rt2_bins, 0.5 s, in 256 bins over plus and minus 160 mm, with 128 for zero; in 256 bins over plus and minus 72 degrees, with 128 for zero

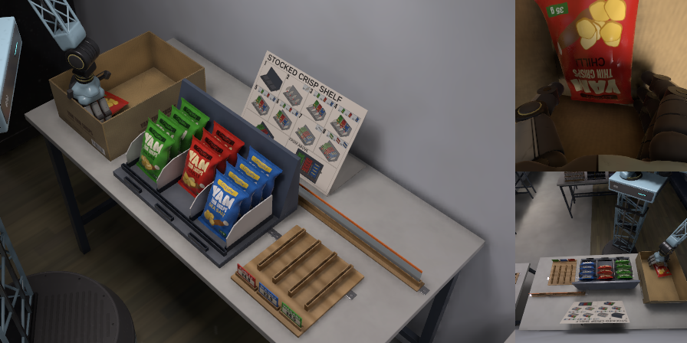R 244 496 9, -13 11 -98, 58 -80 -17, 133, tips 0 -80 176, 30 77 178, 0 77 178, -30 77 179. Base. Camera 553 -1256 1472, 11 69 -72, 99 -16 0

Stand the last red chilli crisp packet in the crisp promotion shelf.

0 129 132 121 123 121 139 42 128 133 129 128 126 129 128 126 129 128 126 129 128 128 128
